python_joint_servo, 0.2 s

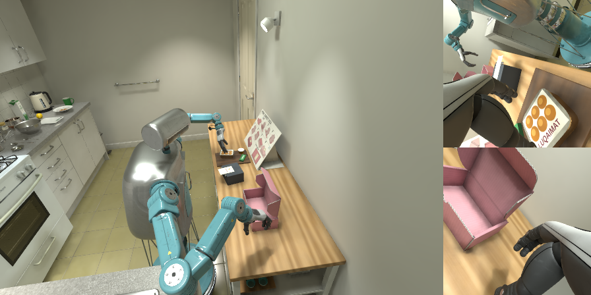R joints 54 79 -34 133 70 -73 36, 440 -303 130, 0 0 -100, 97 25 0, 66, tips 15 6 124, 21 87 126, 4 87 125. L joints 68 92 -64 92 135 -74 -121, 417 451 88, 41 -11 -90, 23 97 -1, 96, tips 15 10 124, 21 -104 125, 4 -104 126. Torso joints 259. Base. Camera 268 -893 911, 7 85 -52, 99 -13 -6
right.servo_j([0.941, 1.379, -0.595, 2.325, 1.222, -1.273, 0.636])
right.gripper.move(0.066)
right.move_thumb(0.015, 0.006, 0.124)
right.move_index(0.021, 0.087, 0.126)
right.move_middle(0.004, 0.087, 0.125)
left.servo_j([1.181, 1.613, -1.124, 1.614, 2.357, -1.294, -2.106])
left.gripper.move(0.096)
left.move_thumb(0.015, 0.010, 0.124)
left.move_index(0.021, -0.104, 0.125)
left.move_middle(0.004, -0.104, 0.126)
torso.move(0.259)
base.move(0.000, 0.000, 0.000)

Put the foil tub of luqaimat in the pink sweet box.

right.servo_j([0.940, 1.381, -0.595, 2.325, 1.222, -1.272, 0.636])
right.move_middle(0.004, 0.088, 0.125)
left.servo_j([1.134, 1.595, -1.165, 1.585, 2.370, -1.240, -2.180])
